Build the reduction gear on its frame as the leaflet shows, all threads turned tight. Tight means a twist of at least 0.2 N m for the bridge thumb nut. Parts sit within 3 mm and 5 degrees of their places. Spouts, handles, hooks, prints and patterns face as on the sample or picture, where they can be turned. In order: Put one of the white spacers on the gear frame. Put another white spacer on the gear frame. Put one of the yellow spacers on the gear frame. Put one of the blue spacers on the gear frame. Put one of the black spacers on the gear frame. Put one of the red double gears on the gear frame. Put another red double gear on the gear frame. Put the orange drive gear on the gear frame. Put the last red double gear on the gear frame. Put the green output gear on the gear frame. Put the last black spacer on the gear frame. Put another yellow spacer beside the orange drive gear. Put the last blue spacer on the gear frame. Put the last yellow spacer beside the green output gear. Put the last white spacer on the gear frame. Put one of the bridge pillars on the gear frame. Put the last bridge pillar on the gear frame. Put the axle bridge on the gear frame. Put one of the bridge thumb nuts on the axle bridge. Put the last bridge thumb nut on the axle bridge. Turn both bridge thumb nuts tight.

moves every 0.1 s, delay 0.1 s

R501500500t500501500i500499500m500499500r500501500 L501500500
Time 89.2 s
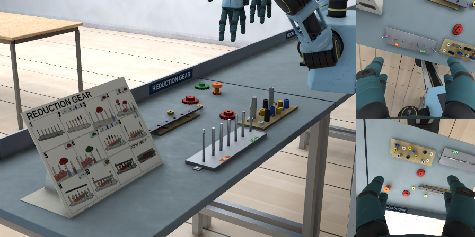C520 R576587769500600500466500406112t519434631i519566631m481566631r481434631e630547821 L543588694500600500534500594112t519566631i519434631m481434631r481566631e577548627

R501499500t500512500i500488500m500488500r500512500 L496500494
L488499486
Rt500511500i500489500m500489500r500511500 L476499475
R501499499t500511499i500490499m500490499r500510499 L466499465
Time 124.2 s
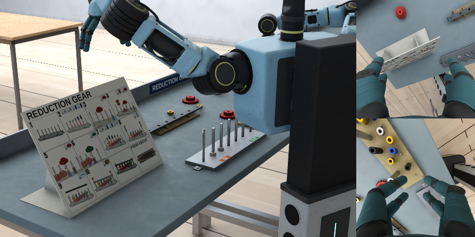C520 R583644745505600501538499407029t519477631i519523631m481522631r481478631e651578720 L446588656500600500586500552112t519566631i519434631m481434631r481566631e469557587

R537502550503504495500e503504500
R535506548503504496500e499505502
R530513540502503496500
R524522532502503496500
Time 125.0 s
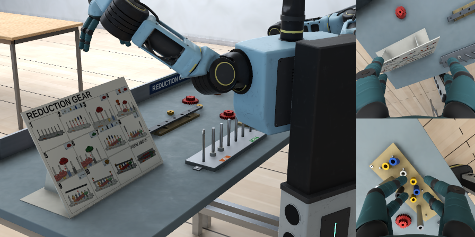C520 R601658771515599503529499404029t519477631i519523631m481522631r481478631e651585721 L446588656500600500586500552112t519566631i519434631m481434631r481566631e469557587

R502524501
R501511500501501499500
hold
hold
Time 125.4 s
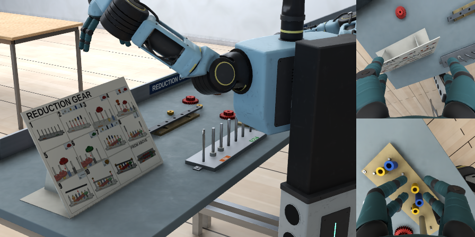C520 R602666771517599504527499404029t519477631i519523631m481522631r481478631e649589722 L446588656500600500586500552112t519566631i519434631m481434631r481566631e469557587

hold
R500507499
R499516500501500500500
R499521500
R499522500
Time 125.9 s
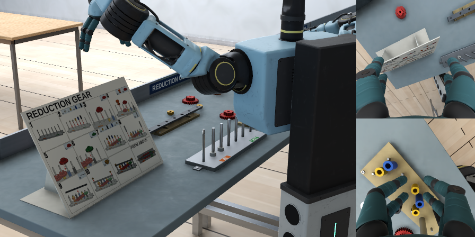C520 R602668772517598504527499404029t519477631i519523631m481522631r481478631e649590723 L446588656500600500586500552112t519566631i519434631m481434631r481566631e469557587

R500518499
R501514499
hold
hold
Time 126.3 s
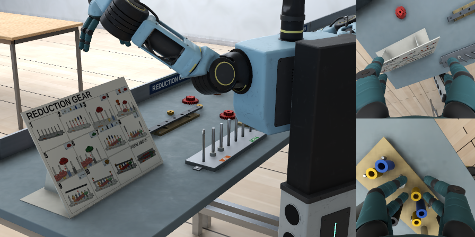C520 R601675772517598504527500404029t519477631i519523631m481522631r481478631e647592724 L446588656500600500586500552112t519566631i519434631m481434631r481566631e469557587

R500500499
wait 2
R501501499t500510500i500490500m500490500r500510500
R501502499t500503499i500494498m500494498r500506498
Rt500503500i500496500m500496500r500504500
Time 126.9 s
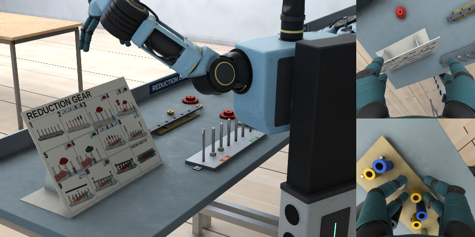C520 R601676772517598505527500404026t519479631i519521631m481521631r481479631e647593724 L446588656500600500586500552112t519566631i519434631m481434631r481566631e469557587

Rt500504500i500496500
Rt500503501i500497501m500501501r500499501
Rt500504500i500496500r500499500
Rt500502499i500496498m500494498r500506498
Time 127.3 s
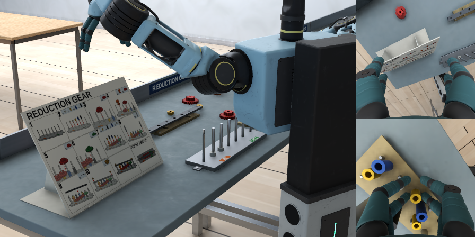C520 R601677772517598505527500404014t519485631i519515631m481518631r481482631e647593724 L446588656500600500586500552112t519566631i519434631m481434631r481566631e469557587

Rt500509496i500487494m500484494r500516494
Rt500501500i500499500m500495500r500504500
R500497499t500502499i500497499m500494498r500506498
R500488499t500505498i500492497m500485494r500514494e502493498
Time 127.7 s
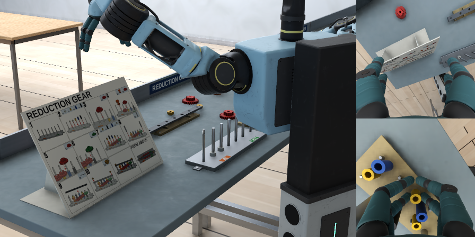C520 R601677772517598505527500404000t519491629i519507628m481516631r481484631e647593724 L446588656500600500586500552112t519566631i519434631m481434631r481566631e469557587

R500477498500498501500t500511495i500484492m500478490r500522490e504490498
R499463497500496500500m500479490e507486496
R498455495500494500500t500505498i500492496m500483493r500517493e508484495
R495454492500493500500t500498501i500502501m500493498r500507498
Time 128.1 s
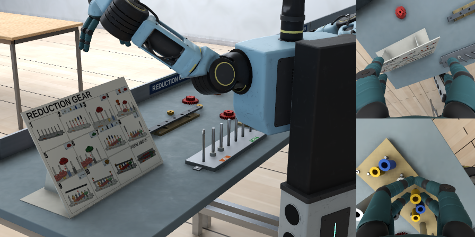C520 R601670771516599505529500404000t519493628i519504627m481515631r481485630e649590723 L446588656500600500586500552112t519566631i519434631m481434631r481566631e469557587

R493459489500493500500t500495502i500506502m500497499r500502499
R490465485500493500500i500506502r500503499
R487471480500494500500t500499500i500501500m500493497r500507497
R484477475500494500500t500507497i500491496m500485494r500516494
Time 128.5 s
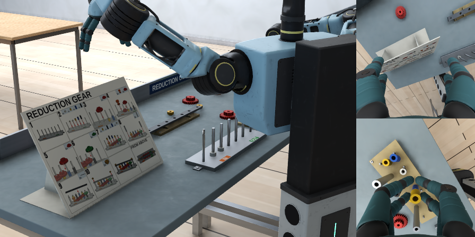C520 R599655768516599507537501407003t519489630i519508629m481516631r481483631e652585721 L446588656500600500586500552112t519566631i519434631m481434631r481566631e469557587

R481483471499494500500t500511495i500484492m500479490r500522490
R477488464499493500500e493491501
R472490458499492500500t500504498i500492496m500483493r500517493e490490502
R469491453500491500500t500498501i500502501m500493498r500507498e486489503
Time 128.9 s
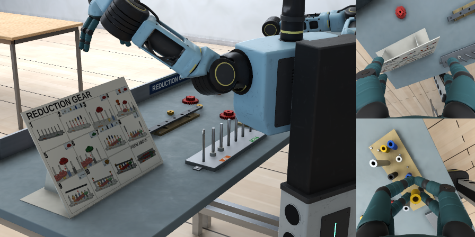C520 R592648758515599508544501410000t519493628i519504627m481515630r481485630e652582720 L446588656500600500586500552112t519566631i519434631m481434631r481566631e469557587

R467491450500490500500t500495502i500507502m500497499r500502499e483490504
R466491448500490500500m500497499e479488504
R466490448499490500500t500499500i500501500m500493497r500507497
R465490448499490500500t500507497i500490496m500485494r500516494
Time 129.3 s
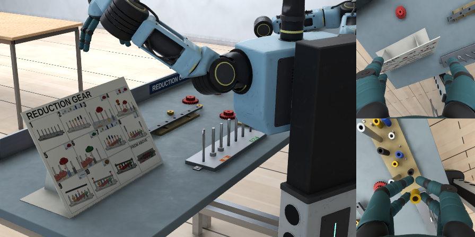C520 R580645741514598511554501416004t519489630i519509628m481516631r481483631e647578721 L446588656500600500586500552112t519566631i519434631m481434631r481566631e469557587

R465490448499490500500t500511495i500483492m500479490r500522490
R465491447499490500500i500486493
R465491447499490501500t500504498i500493496m500483493r500517493e460487501
R465491447499490501500t500498501i500503501m500493498r500507498e457486498
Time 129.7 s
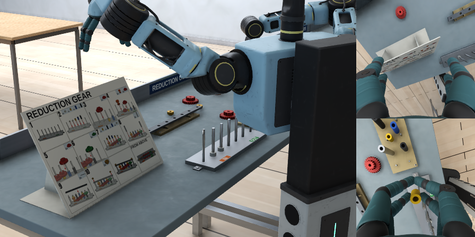C520 R568642723514598513564501424000t519492628i519504627m481515630r481485630e636574723 L446588656500600500586500552112t519566631i519434631m481434631r481566631e469557587

R466491449499490501500t500495502i500507502m500497499r500502499e456487496
R469492453499491500500i500507502m500497499e457489494
R472493458499492500500t500499500i500501500m500493497r500507497
R475499462499493501500t500507497i500490496m500485494r500516494
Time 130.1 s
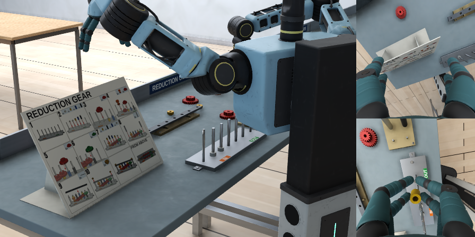C520 R556638705512598514573501432004t519489630i519509628m481516631r481483631e620569721 L446588656500600500586500552112t519566631i519434631m481434631r481566631e469557587

R477506466499493501500t500511495i500483492m500479490r500522491
R481516471499493501500i500486493r500521491
R486525477499494501500t500504498i500493497m500483493r500517493e472508495
R491529486499495501500t500498501i500503502m500493498r500507498
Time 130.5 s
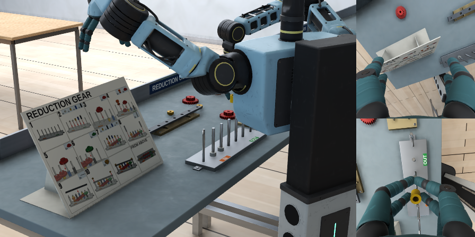C520 R547640693511598515579500439000t519492628i519504627m481515630r481485630e607569719 L446588656500600500586500552112t519566631i519434631m481434631r481566631e469557587

R496528493500495501500t500495502i500507503m500497499r500502499
R499518497
Rt500499500i500501500m500493497r500506497
Rt500507497i500491495m500485494r500515494
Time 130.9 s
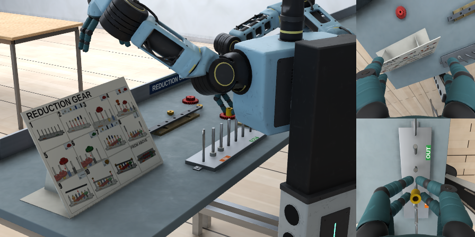C520 R544650689510598515583500444004t519488630i519508629m481516631r481484631e602572718 L446588656500600500586500552112t519566631i519434631m481434631r481566631e469557587

Rt500512495i500484491m500479490r500521490
Rt500510496i500486493r500521491
Rt500504499i500494498m500484494r500516494
Rt500497501i500503502m500494498r500506498
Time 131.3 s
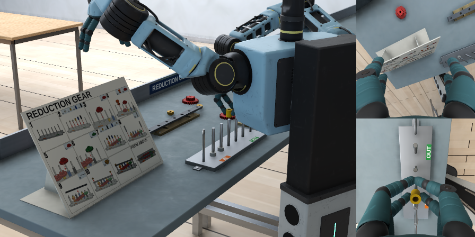C520 R544650689509598515583501444000t519493628i519504626m481515630r481485630e601572718 L446588656500600500586500552112t519566631i519434631m481434631r481566631e469557587

R502502501499500499500t500494502i500507503m500498500r500503500
R502504501m500497499
R502507501t500499500i500501500m500493498r500507498
R502510500t500507497i500490495m500485493r500516493
